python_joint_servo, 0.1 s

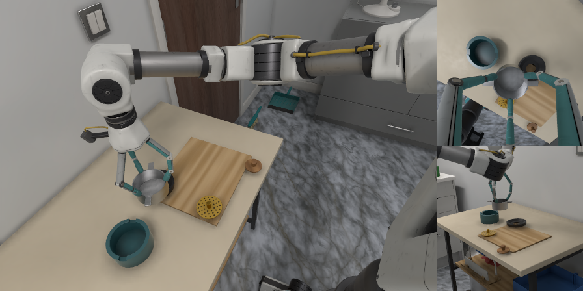R joints 65 16 -63 79 -118 103 -47, 546 24 160, 0 0 -100, 20 -98 0, 73, tips 0 -40 199, 38 22 199, -38 23 199. Torso joints 432. Camera 157 227 680, 42 -56 -72, -83 -56 -5
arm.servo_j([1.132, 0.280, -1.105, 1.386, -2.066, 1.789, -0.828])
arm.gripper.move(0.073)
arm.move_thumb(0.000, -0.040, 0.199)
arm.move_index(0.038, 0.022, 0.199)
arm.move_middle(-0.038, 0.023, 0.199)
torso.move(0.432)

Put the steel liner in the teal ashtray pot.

arm.servo_j([1.130, 0.147, -1.125, 1.310, -2.108, 1.781, -0.650])
arm.gripper.move(0.058)
arm.move_thumb(0.000, -0.022, 0.195)
arm.move_index(0.013, 0.008, 0.193)
arm.move_middle(-0.013, 0.007, 0.193)
